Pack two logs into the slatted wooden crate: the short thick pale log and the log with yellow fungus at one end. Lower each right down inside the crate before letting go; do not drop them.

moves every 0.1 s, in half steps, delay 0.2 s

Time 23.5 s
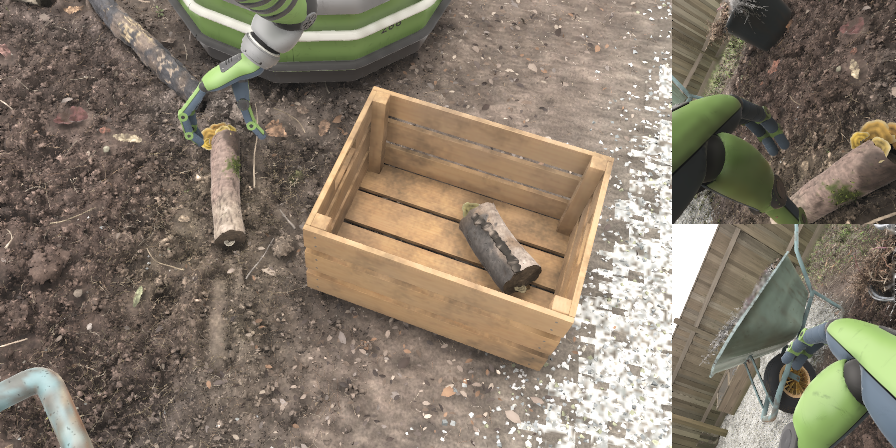C558 R341641475569499428428513432118t515472641i523610644m506610644e347567585 L452743446497592461598509515092t515513643i523406644m506406644e458611427

hold
hold
hold
L499522489
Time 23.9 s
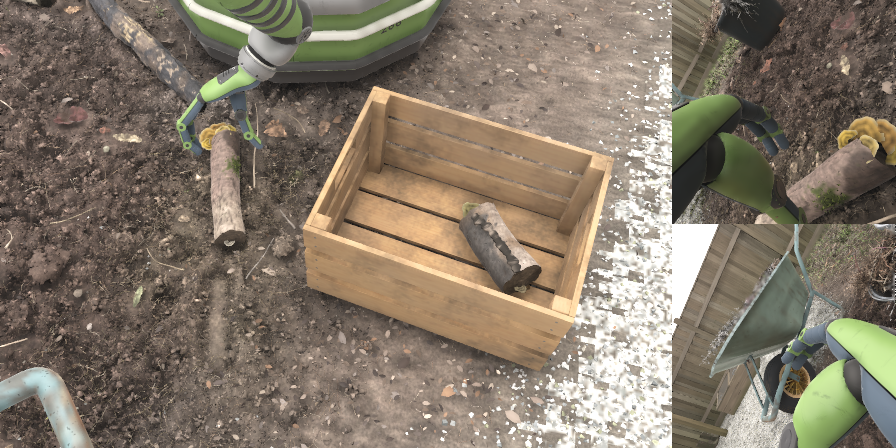C558 R341641475569499428428513432118t515472641i523610644m506610644e347567585 L451747446497592461598509515092t515513643i523406644m506406644e458614428

L498544480499502502500
L498568470
L496578467
L496574467
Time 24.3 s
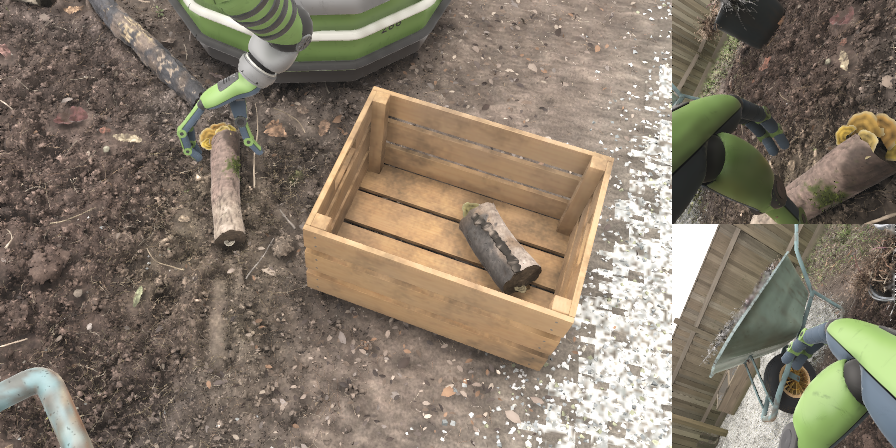C558 R341641475569499428428513432118t515472641i523610644m506610644e347567585 L450752443496592461598510514092t515513643i523406644m506406644e459618429

L497564472t500496500i500503500m500503500
L497548478t500491502i500508500m500508500
L499534485t500488502i500512500m500512500
L499520491t500488502i500512500m500512500
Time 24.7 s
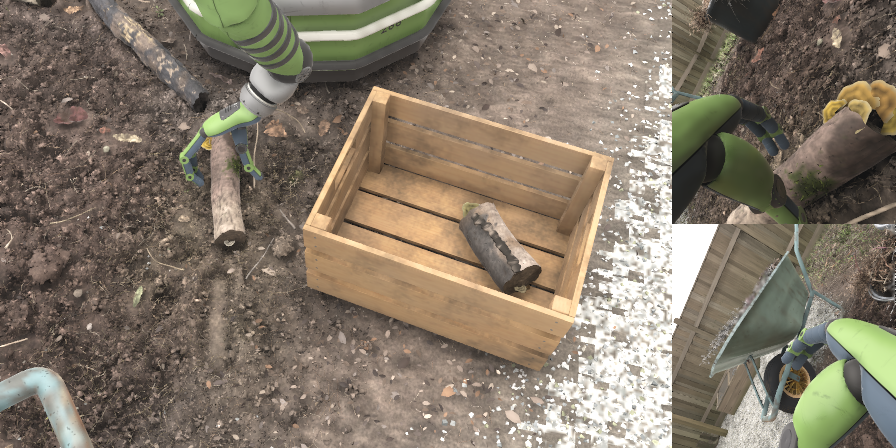C558 R341641475569499428428513432118t515472641i523610644m506610644e347567585 L450764438496592461598510514085t515509643i523409644m506409644e461626431

L499508496t500488502i500512500m500512500
Lt500488502i500512500m500512500
Lt500501500i500512500m500499500
Lt500495501i500503499m500501499
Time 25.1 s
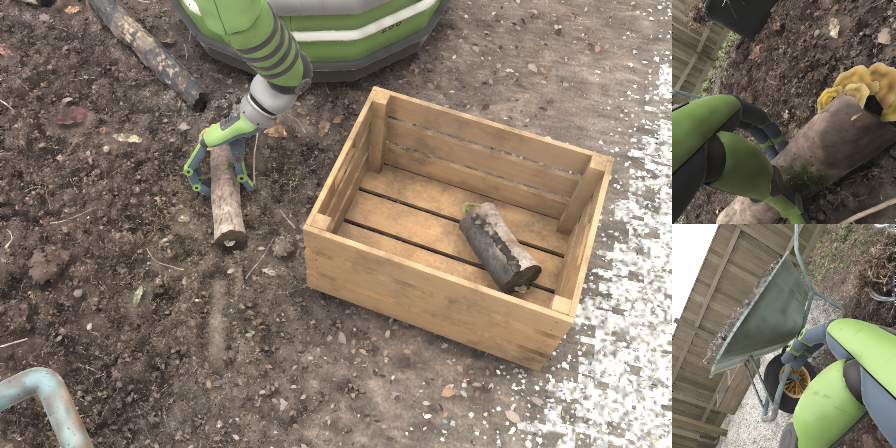C558 R341641475569499428428513432118t515472641i523610644m506610644e347567585 L449766437496592461598511514061t515497645i523421644m506421644e462628431

Lt500482503i499509498m500505498
Lt501469503i498515496m500510497
Lt501468502i498519495m500511497
Li498521495m500513497
